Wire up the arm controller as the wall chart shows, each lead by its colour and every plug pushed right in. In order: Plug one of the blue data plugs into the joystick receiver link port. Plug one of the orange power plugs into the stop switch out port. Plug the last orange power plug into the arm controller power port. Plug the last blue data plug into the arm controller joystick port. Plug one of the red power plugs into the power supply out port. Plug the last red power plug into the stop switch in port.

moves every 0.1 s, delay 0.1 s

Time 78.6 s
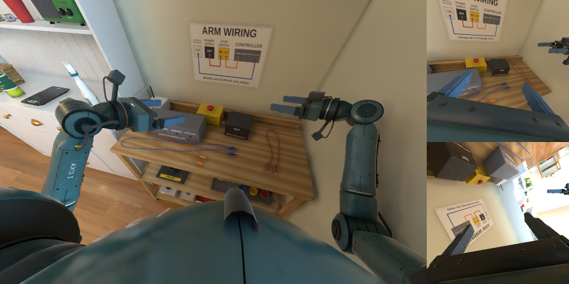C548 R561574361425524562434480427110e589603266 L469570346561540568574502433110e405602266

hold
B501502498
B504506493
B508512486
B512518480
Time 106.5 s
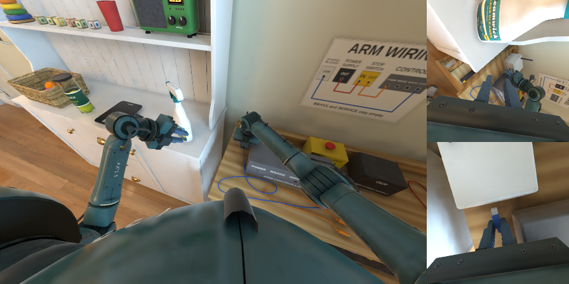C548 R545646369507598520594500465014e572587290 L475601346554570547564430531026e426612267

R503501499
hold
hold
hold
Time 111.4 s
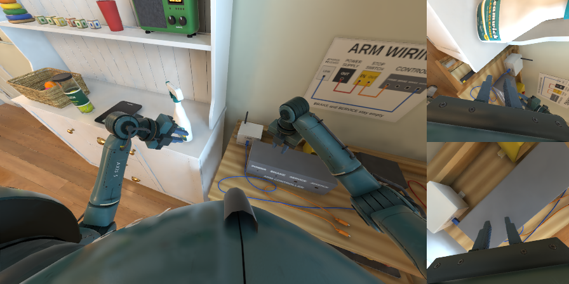C548 R575620342518598508561495421030e598588277 L475601346554570547564429531026e426612267

R536501459499520498500e543479472
R536501459499521497500e542475470
R536501459499520497500e538472469
R537501458499520497500e532476467
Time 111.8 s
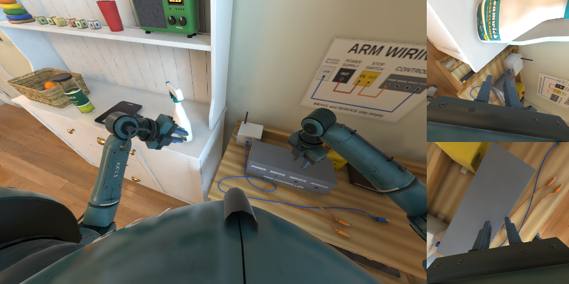C548 R589620325524597502536493407030e616580265 L475601346554570547564429531026e426612267

R536501459499520497500
R536501459500520496500
R536501461500520496500
R534504462500520496500
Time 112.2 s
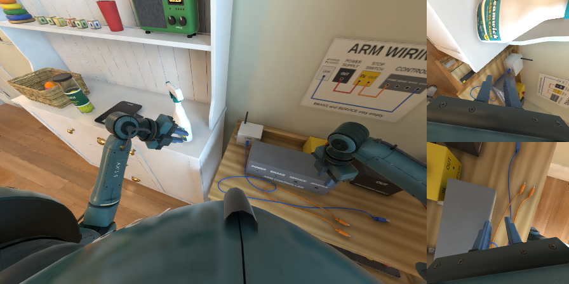C548 R604620308528596495508492401030e628572250 L475601346554570547564429531026e425612267

R532509464500519496500
R528518468501519495500
R524525473501519495500
R520534477501519494500
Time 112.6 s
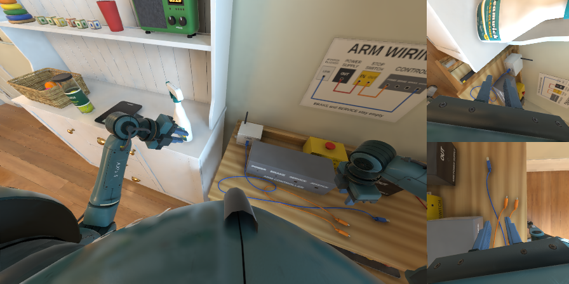C548 R617625294532594488479494402030e634564236 L475601346554570547564429531026e426612267

R517538481501518494500
R513536484501515495500
R510529488501512496500
R507520492501508497500
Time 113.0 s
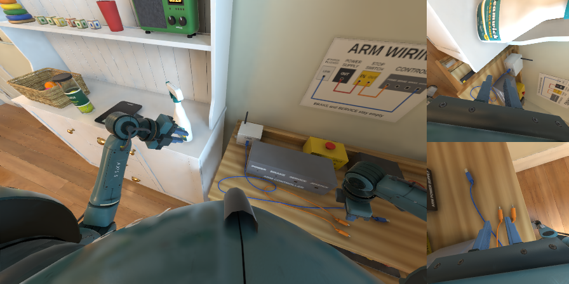C548 R624640286536591481456498410030e633566232 L475601346554570547564430531026e425612267

R504512495501505498500
R502506498
hold
R500500500
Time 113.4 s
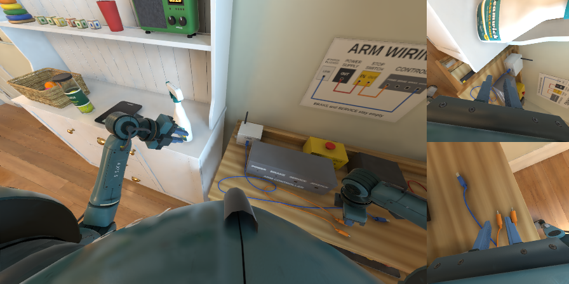C548 R625644284537591479450500413030e633568232 L475601346554570547564430531026e426612267

hold
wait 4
R502509499
R504518497500501500500
R503522497
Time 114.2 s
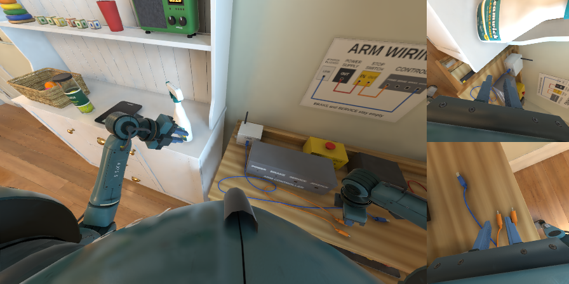C548 R626645284537591479451500413030e633568232 L475601346554570547564429531026e426612267

R501518499
R500513500
R500509500
hold
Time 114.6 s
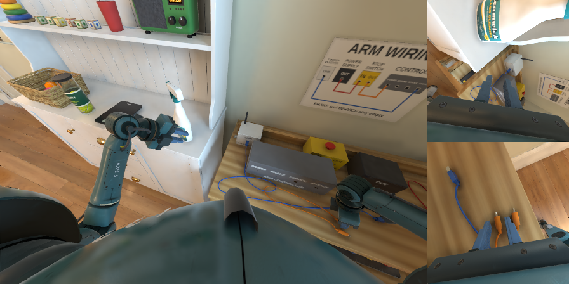C548 R626653283537591479450500414030e631572232 L475601346554570547564430531026e426612267

hold
hold
R500500500500500500470
hold
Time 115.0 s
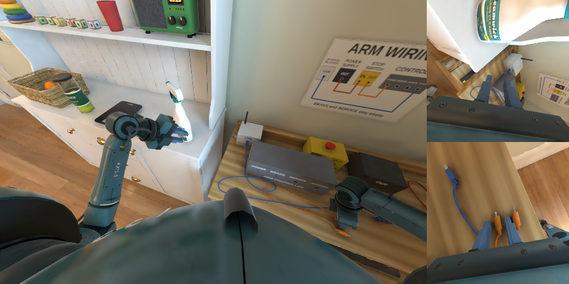C548 R626654283537591479450500414030e631572232 L475601346554570547564430531026e426612267

hold
hold
hold
hold
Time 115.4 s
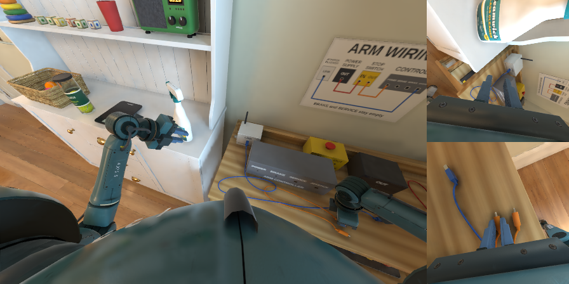C548 R626654283537591479450500414011e631572232 L475601346554570547564430531026e426612267

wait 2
R500494500
R500486500
R500477502500498501500
R500473504500495502500
R501474507500490503500
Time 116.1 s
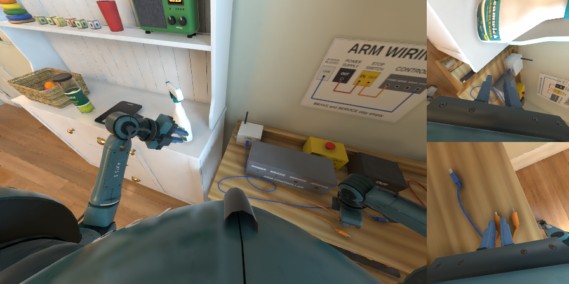C548 R626649284536591479451500413011e632569231 L475601346554570547564430531026e426612267

R502478508500485503500
R503480510500483504500
R504481512500482504500
R504484514500481504500
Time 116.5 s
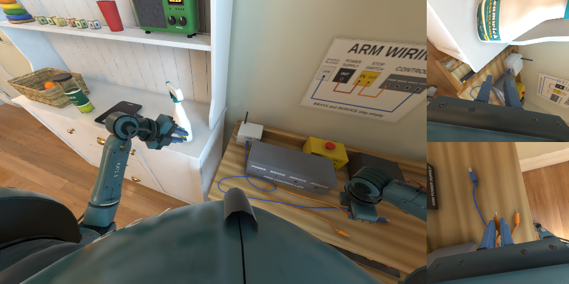C548 R627639287535593486468498405011e635562230 L475601346554570547564429531026e426612267

R504487515501481504500
R505491517501482503500
R506494519501481502500
R507497521501481502500
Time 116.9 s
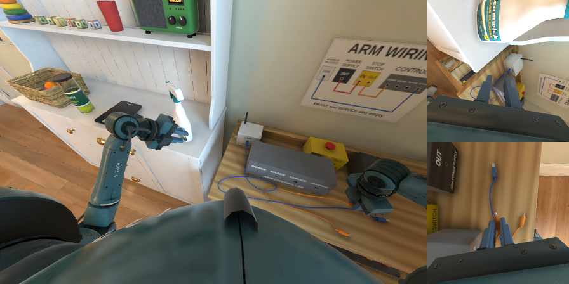C548 R629633293532595496494498400011e636558229 L475601346554570547564429531026e426612267

R507499522501481502500
R506500522502481501500
R506500523502481501500
R507500523502481501500
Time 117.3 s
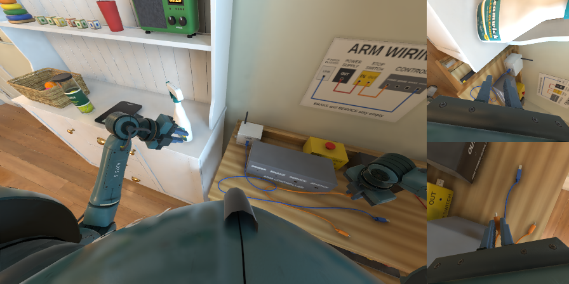C548 R632633302530595506522499402011e636559230 L475601346554570547564430531026e426612267

R507500523502481500500
R507500523502481499500
R506500522502481499500
R507499522502481499500
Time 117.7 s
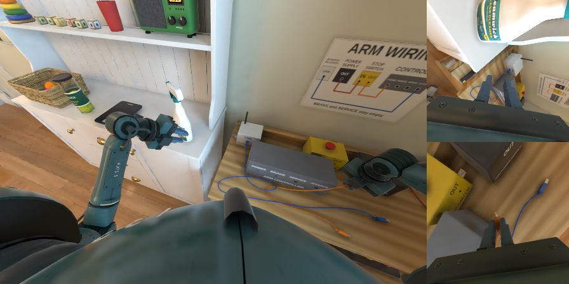C548 R635633312526595516548501412011e635561232 L475601346554570547564430531026e426612267

R507499523503481498500
R507500523503482498500
R506500522503482498500
R506502521503481498500
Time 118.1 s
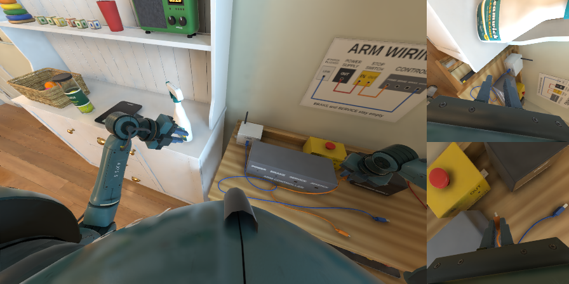C548 R638633321522594525569503428011e634563235 L475601346554570547564430531026e426612267

R505506518503481497500
R504511516503482496500
R503515513503483496500
R503518512503485497500
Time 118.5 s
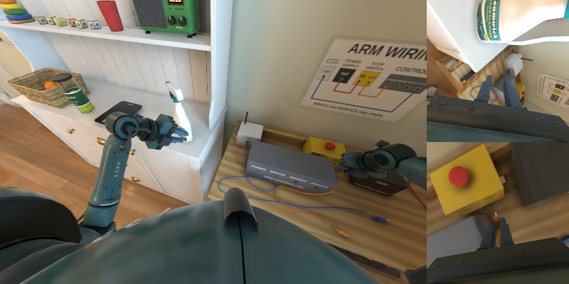C548 R640635329518592534586502450011e633566238 L475601346554570547564430531026e426612267

R502520511502489498500
R502518509501494499500
R502514506
R501507503
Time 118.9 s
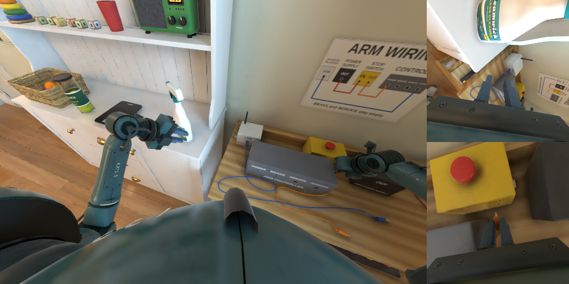C548 R641643333514591539593501464011e631570241 L475601346554570547564430531026e425612267

hold
hold
hold
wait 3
R503500501
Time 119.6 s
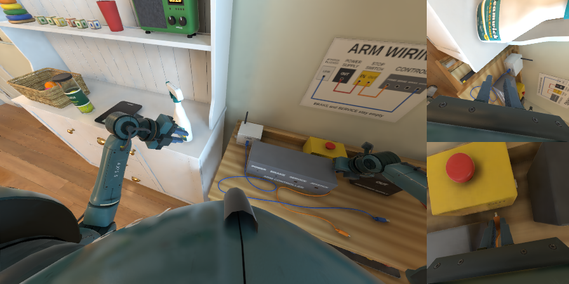C548 R641645334514591539594501465011e630572241 L475601346554570547564430531026e426612267

R505500502500500499500
R507500504
R507499504
R506499505
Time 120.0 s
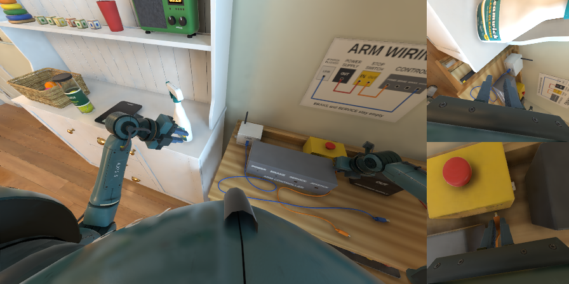C548 R643645335515591539594500465011e630572242 L475601346554570547564430531026e426612267

R505499506
R504500507
R503500508
R504500509501500499500
